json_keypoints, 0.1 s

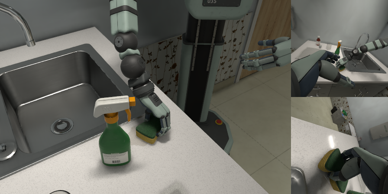R 597 -243 186, 20 -11 -97, 51 86 0, 38, tips 13 9 105, 18 60 105, 3 60 106, -10 59 102. L 553 -3 436, -62 -65 -44, -74 67 4, 80, tips 13 7 104, 18 -86 105, 4 -86 105, -10 -87 102. Camera 1139 -255 788, -75 -3 -66, -4 100 0
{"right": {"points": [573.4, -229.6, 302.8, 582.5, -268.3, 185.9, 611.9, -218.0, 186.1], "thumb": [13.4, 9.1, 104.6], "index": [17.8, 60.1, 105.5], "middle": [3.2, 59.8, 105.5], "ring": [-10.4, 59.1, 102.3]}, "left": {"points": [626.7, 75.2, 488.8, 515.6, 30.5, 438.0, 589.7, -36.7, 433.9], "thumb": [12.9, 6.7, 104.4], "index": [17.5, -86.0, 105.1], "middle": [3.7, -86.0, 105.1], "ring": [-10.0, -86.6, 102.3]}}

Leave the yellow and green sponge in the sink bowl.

{"right": {"points": [556.9, -248.7, 302.9, 570.1, -279.8, 186.0, 591.0, -244.2, 186.1], "thumb": [12.9, 19.1, 103.7], "index": [17.8, 56.2, 104.5], "middle": [3.3, 56.3, 104.8], "ring": [-10.5, 57.6, 102.3]}, "left": {"points": [626.5, 74.0, 489.2, 515.5, 29.3, 438.5, 589.4, -37.8, 434.3], "thumb": [12.9, 6.7, 104.5], "index": [17.6, -85.8, 105.2], "middle": [3.6, -85.8, 105.1], "ring": [-10.1, -87.4, 102.2]}}
